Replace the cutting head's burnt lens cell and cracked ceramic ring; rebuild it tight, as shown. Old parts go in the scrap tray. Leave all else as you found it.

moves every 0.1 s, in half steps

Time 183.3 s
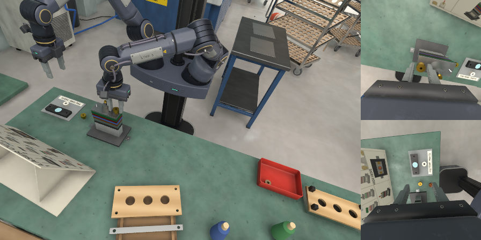C546 R394639429500600500532500595060e425552496 L458653398500600500404500529033e531576422

L501498503502608501500
L502500501502586501500
L503500499499562502500
L503498502499548502500
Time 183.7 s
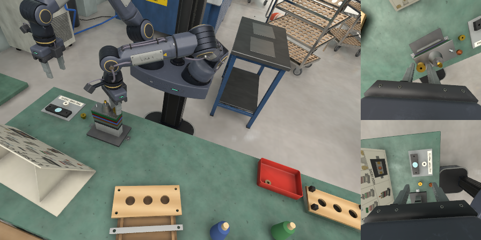C546 R394639429500600500532500595060e425552496 L458653398500600500440500580033e532579419

L503498502500546500500e505516489
L502498504500542500500e511540471
L502500501500524500500
hold
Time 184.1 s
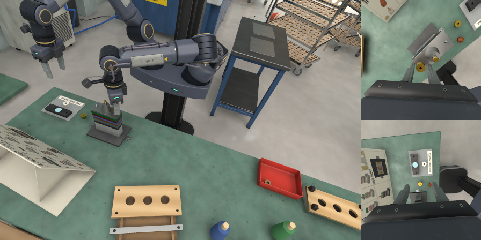C546 R394639429500600500532500595060e425553496 L458653398500600500465500594033e534584416

hold
L503498502500500500500
hold
hold
L502498501500500500468
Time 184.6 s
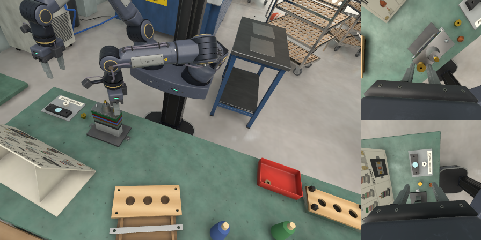C546 R394639429500600500532500595060e425553496 L458653398500600500465500594033e534584416

hold
hold
hold
hold
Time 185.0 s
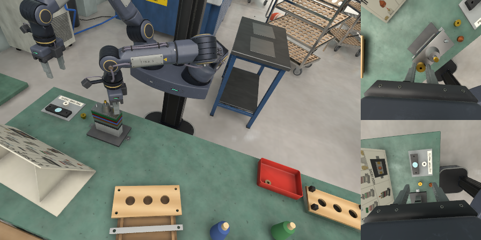C546 R394639429500600500532500595060e425553496 L458653398500600500466500594024e534584416

hold
L503498502499490502500
L503498502499450502500e499496502
L503498502500408500500
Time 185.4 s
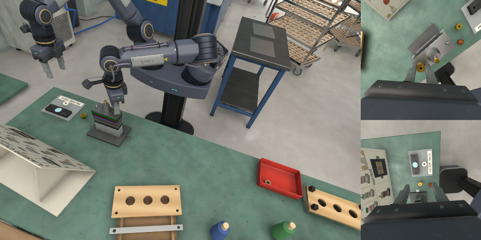C546 R394639429500600500532500595060e425553496 L458653398500600500452500588024e534583416

L503498502500390500500
L503498502500384500500
L503498502500384500500
L503496502500386500500e492490509
